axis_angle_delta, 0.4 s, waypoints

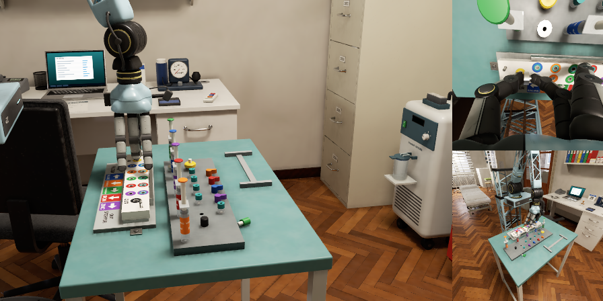R 472 -97 72, 1 0 -100, -11 -99 0, 8, tips 0 -18 176, 30 103 173, 0 14 178, -30 106 172. Camera 395 -1228 466, 25 91 -34, 96 -27 -1

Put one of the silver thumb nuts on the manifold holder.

position: 0.1 0.0 -1.0; rotation: 0.96 -0.02 0.27 0.1; gripper: 0.0; thumb: 0.0 0.7 -0.3; index: 0.0 0.6 -0.4; middle: 0.0 -1.2 -0.5; ring: 0.0 0.3 -0.3
